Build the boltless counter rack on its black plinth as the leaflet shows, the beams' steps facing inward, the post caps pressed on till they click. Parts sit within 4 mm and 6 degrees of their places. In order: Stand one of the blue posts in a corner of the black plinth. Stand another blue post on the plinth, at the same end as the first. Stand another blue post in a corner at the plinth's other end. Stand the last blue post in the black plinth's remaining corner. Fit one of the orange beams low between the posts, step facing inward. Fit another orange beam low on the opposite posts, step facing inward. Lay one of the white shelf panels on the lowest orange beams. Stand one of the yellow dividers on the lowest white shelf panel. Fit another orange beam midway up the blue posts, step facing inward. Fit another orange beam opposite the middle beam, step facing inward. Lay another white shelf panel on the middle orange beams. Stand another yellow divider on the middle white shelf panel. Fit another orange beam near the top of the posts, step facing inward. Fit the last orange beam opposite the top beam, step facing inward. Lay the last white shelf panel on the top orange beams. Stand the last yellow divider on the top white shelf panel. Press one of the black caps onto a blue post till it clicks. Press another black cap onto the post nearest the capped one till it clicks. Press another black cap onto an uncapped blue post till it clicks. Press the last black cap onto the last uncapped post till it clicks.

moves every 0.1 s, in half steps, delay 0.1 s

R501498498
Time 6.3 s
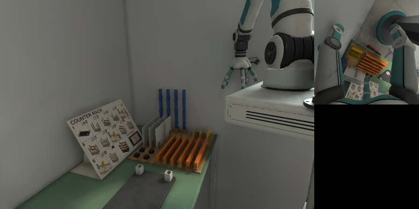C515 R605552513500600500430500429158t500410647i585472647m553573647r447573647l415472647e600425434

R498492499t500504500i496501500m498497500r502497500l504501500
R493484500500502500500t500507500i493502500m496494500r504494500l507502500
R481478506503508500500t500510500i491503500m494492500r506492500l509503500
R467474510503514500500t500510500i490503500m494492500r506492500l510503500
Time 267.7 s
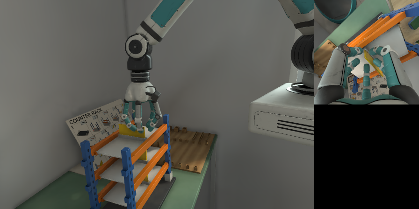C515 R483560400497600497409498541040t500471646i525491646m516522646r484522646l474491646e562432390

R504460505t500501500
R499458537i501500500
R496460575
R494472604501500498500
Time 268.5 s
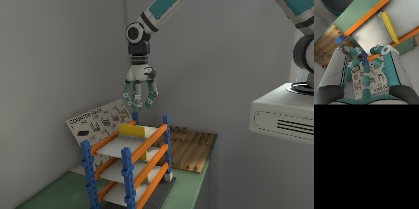C515 R480549434498600498409499540039t500472647i526491646m516522646r484522647l474491646e562434402

R496524615503500500500
R495540609501500498500
R496556602501500498500
R497574588503500500500
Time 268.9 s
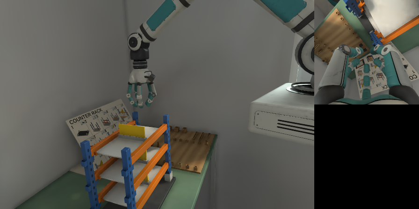C515 R479557456499600498408500540039t500472647i526491646m516522646r484522647l474491646e557441412

R497588570
R499598554503500500500
R499602542
R501602528
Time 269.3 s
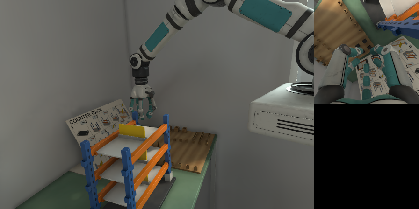C515 R478580472500600499408501540039t500472647i526491646m516522646r484522647l474491646e547459425

R502600521
R501596516
R502594511502498501500
R502590507
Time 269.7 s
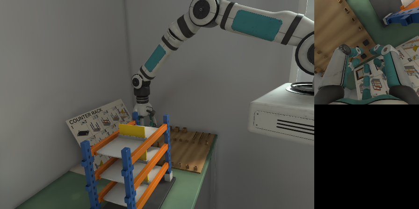C515 R477599476500600499408501540039t500472647i526491646m516522646r484522647l474491646e543470430

R503586502502500501500
R504576501
R503562500
R503534500
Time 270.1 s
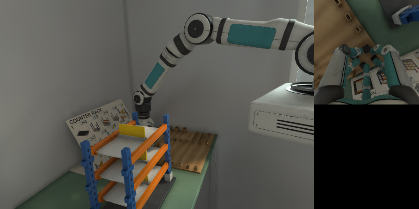C515 R478618477500600500408500540039t500472647i526491646m516522646r484522647l474491646e539485433

R503510500
hold
hold
R503516500
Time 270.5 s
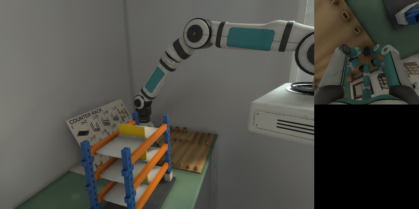C515 R478621477500600500408500540039t500472647i526491646m516522646r484522647l474491646e538488434

R503536500
R503544500
R502538501
R503522500
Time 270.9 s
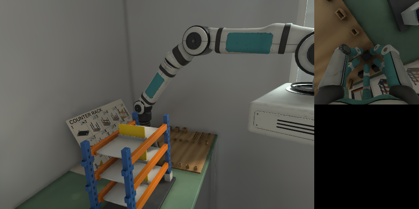C515 R478629477500600500408500540039t500472647i526491646m516522646r484522647l474491646e537494434

hold
hold
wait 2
Rt500503500i497501500m498498500r502497500l503501500
Rt500505500i496502500m497496500r503496500l504502500
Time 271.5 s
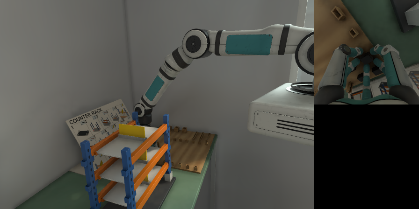C515 R477631477500600500408500540039t500472647i526491646m516522646r484522647l474491646e537497434

Rr503496500l505502500
Rt500505500i496502500m497496500r503495500l505502500
Rt500505500i496501500m497496500r503495500l505501500
Rt500505500i496501500m497496500r503495500l505501500
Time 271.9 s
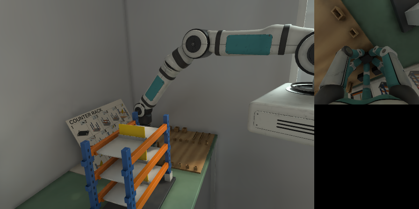C515 R477631477500600500408500540027t500479647i521493647m513518647r487517647l480494647e537497434

Rt500505500i495501500m497496500r504495500l505502500
Rt500504498i493502497m496494497r505494496l507502497
R503500500t500514492i480506488m488483488r513483487l520507487
Rt500523485i469510477m482474477r519473476l531510476
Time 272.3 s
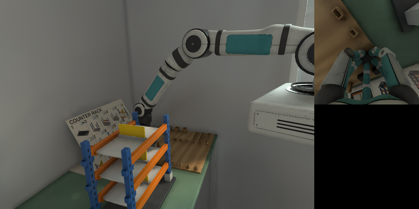C515 R478631477500600500408500540020t500481647i520494647m509515646r491515646l482494647e537497434

Rt500525483i466511474m483473476r517471475l533510473
Rt500526482i467508474m488476480r512474478l533507475
Ri467508475m489476481r511474479l532505476
Rt500525483
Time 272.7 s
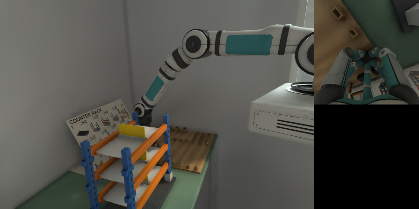C515 R478631477500600500408500540016t500481646i519495646m506513644r495513644l483497645e537497434

Rr510473480
R503486500m490476482l533505476
R503468500
R502442501
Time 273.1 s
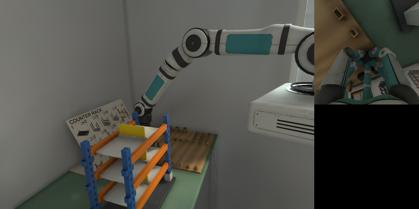C515 R478628477500600500408500540016t500481646i519495646m506513644r494513644l483496645e537494434

R502412501i466508474m492476482r508473480l533505475
R503390500
R502382497t500526482m493476483r507473481
R502380494
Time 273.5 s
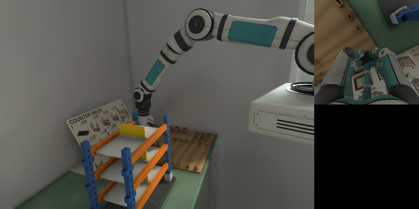C515 R477606477499600500408499540016t500481646i519495646m506513644r494513644l483496645e541477431

R501380488m494476484r507473482
R498380479
R496382472i465508473m495476485r505473483l534505474
R493386462500502497500
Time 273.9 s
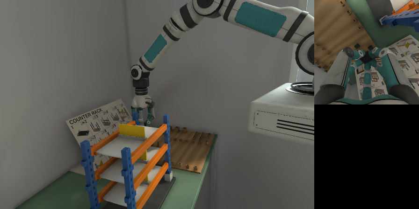C515 R477583473499600500408499540016t500481646i519495646m506513644r494513644l483496645e545463427

R492392451
R491400438498500499500m496476485r504474483l534504474
R489406429498498499500
R487420420t500527481i465508472m497476486r503474484
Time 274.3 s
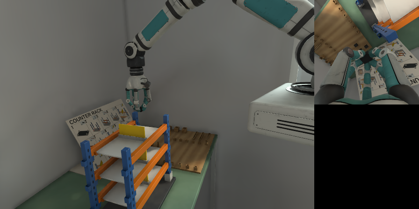C515 R474560461501600500408500540016t500481646i519495646m506513644r494513644l483496645e551449418

R485436416500500497500
R489470432m498476486r502474484
R495514461
R499532484i465507473m499476487r501474485
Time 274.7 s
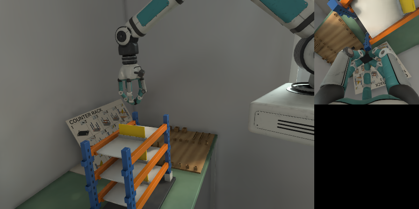C515 R471551444502600500408502540016t500481646i519495646m506513644r494512644l483496645e553443408

R502518497
Rm500477487r500474485l534504474
hold
Rm501477488r499474486
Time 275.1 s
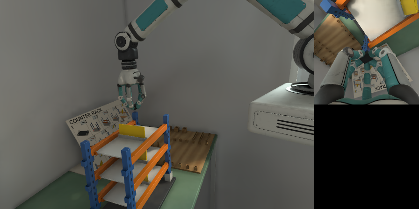C515 R471554444502600500408502540016t500480646i519495646m507512644r493512644l483495645e552443408

hold
hold
R503502500i465507472m502477488r498474486l534504474
R503506502498500499500
R503510502t500528480m503477489r498475487
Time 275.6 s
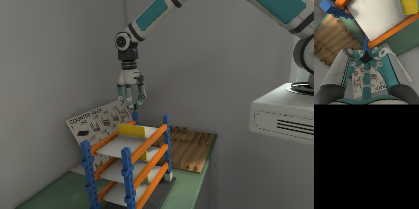C515 R471554444502600500408502540016t500480646i519495646m507512644r493512645l483495645e552443408

R503510502
R504510501499500502500
R504508501
R504508501i465506473l535503474
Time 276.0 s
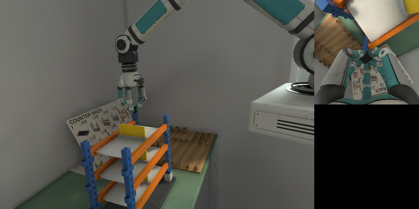C515 R471557444502600499408503540016t500480646i519495646m507512644r493512645l483495645e551445409

R504508501
R503508500m504478490r498476488l535502474
R503508500
R503510500
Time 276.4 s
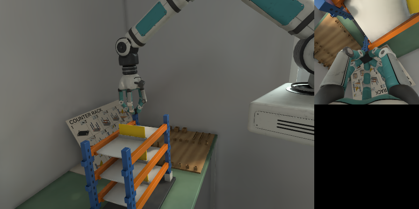C515 R471559444502600499408503540016t500480646i519495646m507512644r493512645l483495646e550445409

R504510501
R504508501
R503512500
R503516500
